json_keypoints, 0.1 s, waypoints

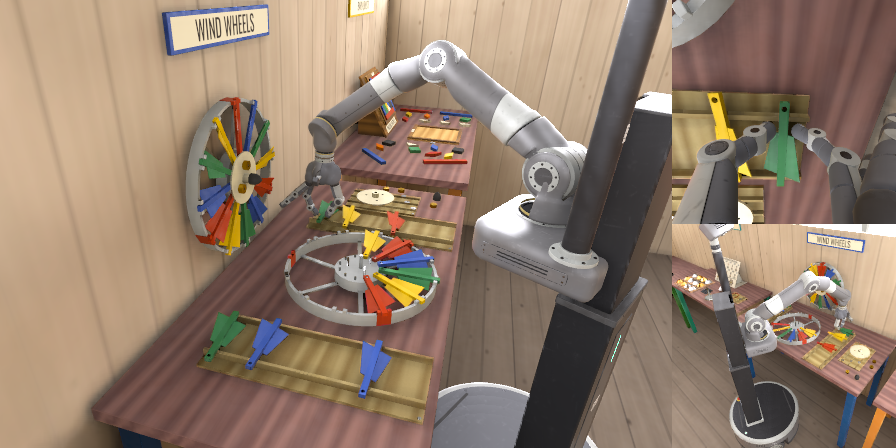R 725 97 852, 3 2 -100, 88 47 3, 20, tips 0 -23 176, 30 125 157, 0 21 178, -30 122 159. Base. Camera -291 1059 1520, 63 -63 -46, -70 -71 2
{"arm": {"points": [722.0, 94.4, 972.0, 707.4, 87.2, 851.4, 742.8, 106.2, 852.7], "thumb": [0.0, -22.9, 176.0], "index": [30.3, 124.9, 156.8], "middle": [0.0, 20.6, 178.5], "ring": [-30.3, 122.1, 159.4]}, "base": [0.0, 0.0, 0.000]}

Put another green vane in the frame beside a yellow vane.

{"arm": {"points": [723.7, 90.8, 970.6, 709.5, 83.7, 850.0, 744.3, 102.4, 851.3], "thumb": [0.0, -22.8, 176.1], "index": [30.3, 124.2, 156.9], "middle": [0.0, 20.5, 178.5], "ring": [-30.3, 125.4, 156.1]}, "base": [-0.6, 0.0, 0.000]}
